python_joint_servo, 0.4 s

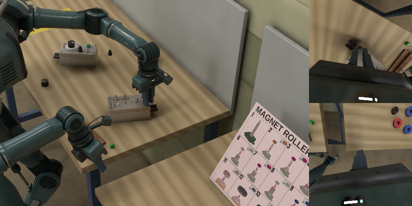R joints 83 73 -77 116 -99 78 -5, 466 -315 146, 36 9 -93, 71 -67 21, 0. L joints 83 15 -81 65 -100 94 3, 567 83 87, 0 0 -100, -71 -71 -1, 15. Torso joints 398. Base. Camera 687 -1362 1247, -5 78 -63, 100 8 2
right.servo_j([1.449, 1.277, -1.344, 2.022, -1.735, 1.353, -0.094])
right.gripper.move(0.000)
left.servo_j([1.449, 0.270, -1.412, 1.127, -1.738, 1.634, 0.056])
left.gripper.move(0.015)
torso.move(0.398)
base.move(0.000, 0.000, 0.000)

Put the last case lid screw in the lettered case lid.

left.servo_j([1.467, 0.305, -1.391, 1.289, -1.715, 1.687, 0.282])
